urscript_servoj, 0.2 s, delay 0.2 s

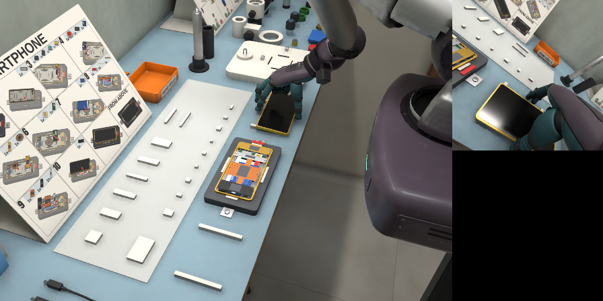R joints 31 77 -38 101 -61 -68 33, 363 -334 15, 6 1 -100, 100 3 6, 84, tips 15 0 126, 24 100 126, 6 98 126, -10 40 63, -21 40 57. Torso joints 854. Camera 189 556 674, 25 -71 -66, -94 -34 1
servoj([0.5481, 1.3454, -0.6589, 1.7679, -1.0729, -1.1801, 0.5727])
rq_move(31)
set_thumb([0.015, 0.000, 0.126])
set_index([0.024, 0.100, 0.126])
set_middle([0.006, 0.098, 0.126])
set_ring([-0.010, 0.040, 0.063])
set_little([-0.021, 0.040, 0.057])
set_torso([0.854])

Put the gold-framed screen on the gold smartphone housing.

servoj([0.5458, 1.3437, -0.6579, 1.7718, -1.0711, -1.1797, 0.5708])
rq_move(8)
set_thumb([0.015, -0.007, 0.125])
set_index([0.024, 0.100, 0.125])
set_middle([0.006, 0.100, 0.125])
set_ring([-0.010, 0.040, 0.064])
set_little([-0.021, 0.040, 0.059])
